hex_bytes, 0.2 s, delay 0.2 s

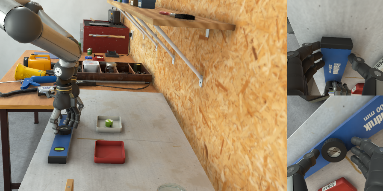R -274 531 1178, 1 100 1, 47 -1 88, 68, tips 0 -43 145, 23 41 146, 0 42 146, -23 42 147. L -296 549 1346, 3 96 -29, 99 0 11, 54, tips 0 37 145, 23 -36 147, 0 -34 147, -23 -29 146. Base. Camera 1320, 2 30 95, 100 -8 0

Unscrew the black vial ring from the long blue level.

8047FE7FC7FB7FBAAE75E800800800800800800800800800800800800800800800800800800B11800800800800800800800800800800800800800800800
